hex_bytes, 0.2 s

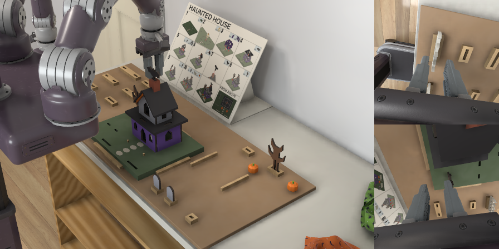R -119 903 1713, 0 100 1, -80 0 -60, 28. L -478 1012 1875, 0 100 0, 80 0 59, 28. Base. Camera 1107, -1 54 84, 100 2 0

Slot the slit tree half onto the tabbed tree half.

A7B6C07D9800800800B427FC806800800800800B3A800800800
